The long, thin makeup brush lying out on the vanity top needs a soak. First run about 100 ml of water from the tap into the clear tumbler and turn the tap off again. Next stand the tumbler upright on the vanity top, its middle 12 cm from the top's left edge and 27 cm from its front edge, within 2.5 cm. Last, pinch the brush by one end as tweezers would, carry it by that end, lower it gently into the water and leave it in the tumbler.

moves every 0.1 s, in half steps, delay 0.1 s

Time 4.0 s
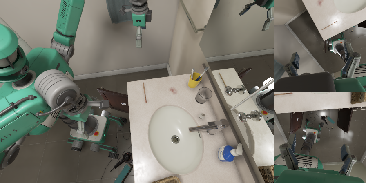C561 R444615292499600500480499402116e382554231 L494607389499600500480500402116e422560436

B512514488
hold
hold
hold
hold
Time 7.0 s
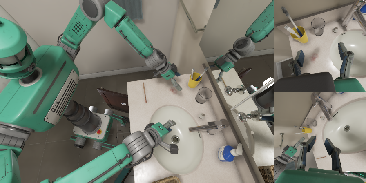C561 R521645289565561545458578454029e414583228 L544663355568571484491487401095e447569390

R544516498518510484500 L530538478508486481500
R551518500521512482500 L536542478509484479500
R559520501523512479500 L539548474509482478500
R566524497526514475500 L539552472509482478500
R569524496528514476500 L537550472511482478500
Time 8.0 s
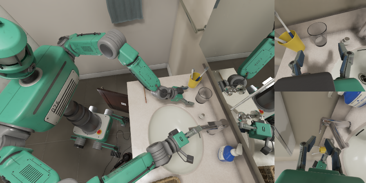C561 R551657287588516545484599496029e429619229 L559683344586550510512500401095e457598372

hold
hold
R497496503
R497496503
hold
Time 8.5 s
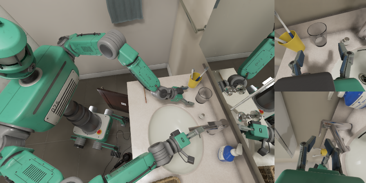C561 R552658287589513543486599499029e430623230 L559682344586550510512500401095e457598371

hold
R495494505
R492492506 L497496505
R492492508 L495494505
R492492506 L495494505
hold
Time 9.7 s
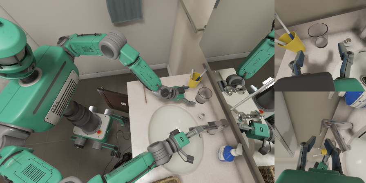C561 R551657287589513543486599499029e430622230 L562683345586550510512500401095e459600372

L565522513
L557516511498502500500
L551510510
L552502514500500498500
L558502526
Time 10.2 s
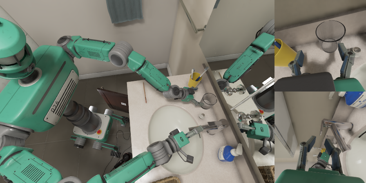C561 R551656287589512543487599499029e430622230 L576689344586551507508499400096e465618375

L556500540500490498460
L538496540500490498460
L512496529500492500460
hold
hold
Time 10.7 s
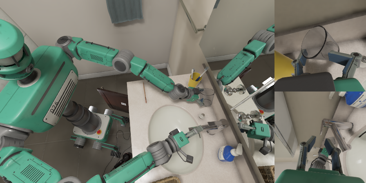C561 R551656288589512544487599499029e430622231 L584690345587550507508500400080e466632377

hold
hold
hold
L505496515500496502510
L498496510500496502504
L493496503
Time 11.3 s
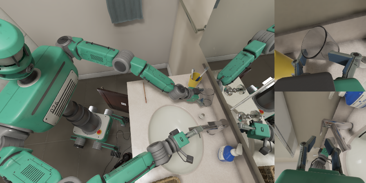C561 R551657287589513544486599499029e430622231 L583690345587549508509500400081e466631377

L488496497500498502515
L483502492500498502500
L476492486
L476492486
L480492487
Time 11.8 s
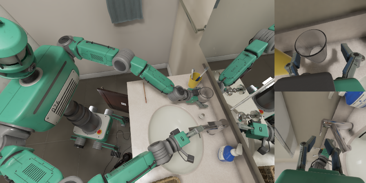C561 R552657288589513544486599499029e430622230 L581690343586550509510500401114e465628374

L480498487
L480494487500502500500
L476492488500504500500
L471488491500508500500
L461486493500514498500
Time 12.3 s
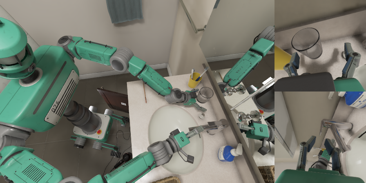C561 R552657287589513544486599499029e430622230 L576689339586550507507500400116e463621372

L451482497500518500500e488434497
L455482500500516500500
L467486502498512501500
L481494504
L493496504500502500500
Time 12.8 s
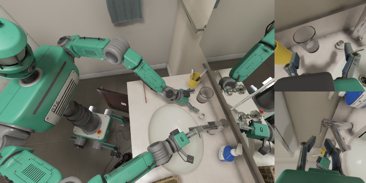C561 R552657287589513544486599499029e430622230 L568686338587550496495500400116e461607371

hold
hold
L501502521500498500479
L505506538500496500500
L514508544500496500500
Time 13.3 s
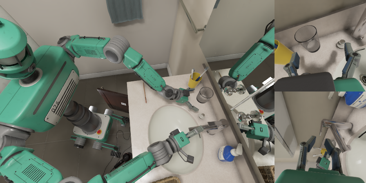C561 R552657287589513544486599499029e430622230 L568687340587550497496500400116e461606373

L520506538500496500500
L525504526
L522504513
L511500505
L501496502
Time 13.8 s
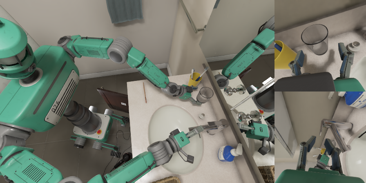C561 R552657287589513543486599499029e430622230 L574689347587550498498501400095e464611376

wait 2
L495498503
hold
L505498503
L521498505
L533500508498498500500
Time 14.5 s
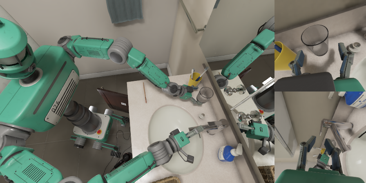C561 R552657288589513544486599499029e430622230 L575689347587550498498501400095e464613376

L539500509
L537500507500498500500
L534498506
L521498509
hold
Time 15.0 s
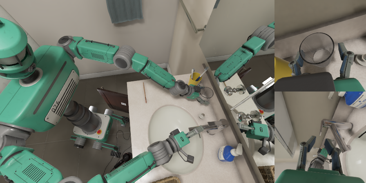C561 R552657287589513543486599499029e430622230 L586690347586550500500500400095e467629379

hold
hold
L491496502500500500460
L493496503500500500460
L491496502500500500460
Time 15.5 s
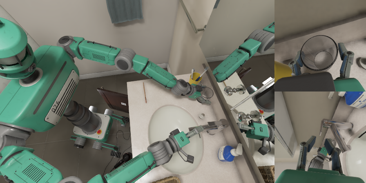C561 R552657288589513544486599499029e430622230 L588690348586550500499500400095e467633380

hold
L491496504500500498460
L491496504500500498490
L491494502500500500490
L491494502498500500490
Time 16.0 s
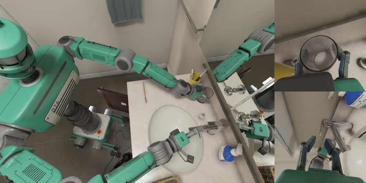C561 R552657288589513544486599499029e430622230 L588690348587550500500501400076e467633380

L491494504498500500490
L491494504500500500500
hold
hold
hold
